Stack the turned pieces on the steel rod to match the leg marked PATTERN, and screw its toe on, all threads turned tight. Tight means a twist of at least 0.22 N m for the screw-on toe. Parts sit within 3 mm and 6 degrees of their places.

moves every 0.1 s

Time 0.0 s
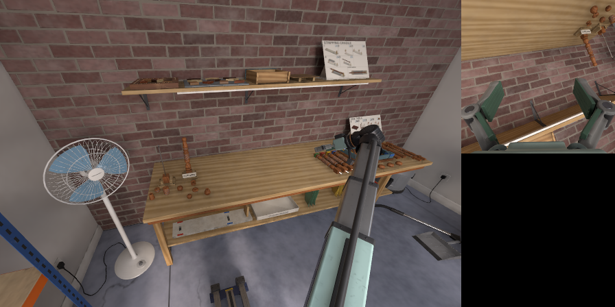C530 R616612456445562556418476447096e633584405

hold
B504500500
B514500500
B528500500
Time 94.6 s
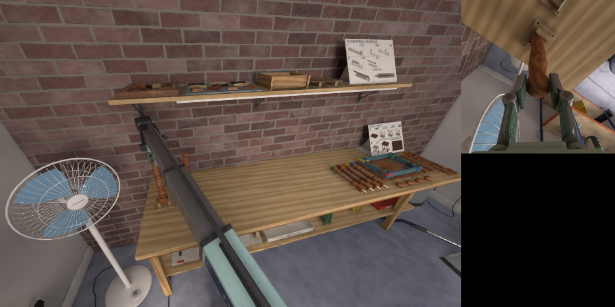C530 R394633455500600500575500433032e409581435

R500500500500573500500
R500500500500573500500
R500500500500573500500
R500500500500572500500
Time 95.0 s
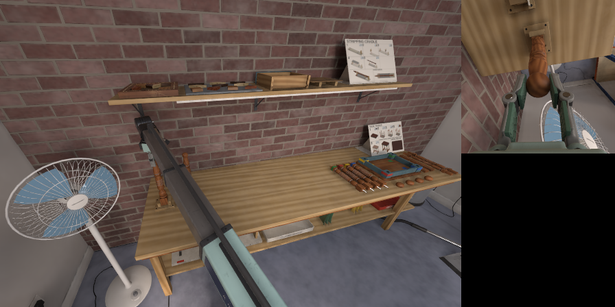C530 R394633455500600500501500400032e409582436

R500500500500563501500
R500500500500551501500
R500500500500534500500
hold
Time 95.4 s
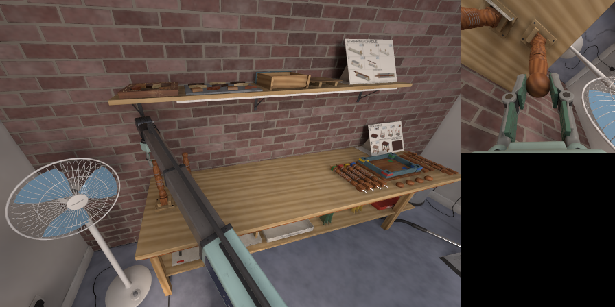C530 R394633455500600500443500418032e409582435

hold
hold
hold
R500500500500500500513
hold
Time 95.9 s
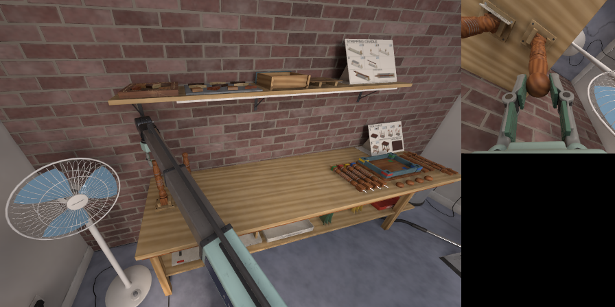C530 R394633455500600500438500422032e409582436

hold
hold
hold
hold
hold
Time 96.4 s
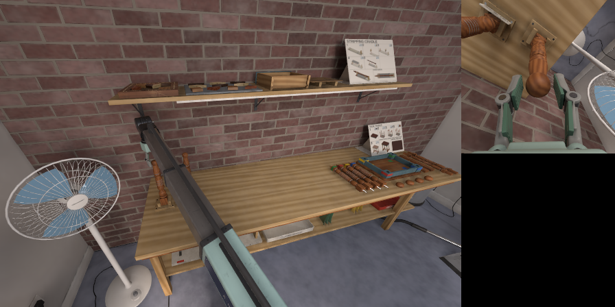C530 R394633455500600500438500422046e409582436

R500500500500493500500
R500500500500484500500
R500500500500468500500
R500500500500452500500
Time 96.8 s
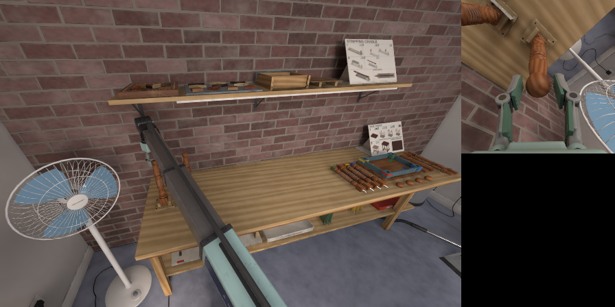C530 R394633455500600500456500410046e409582436

R500500500500441500500
R500500500500435500500
R500500500500433500500
R500500500500432500500
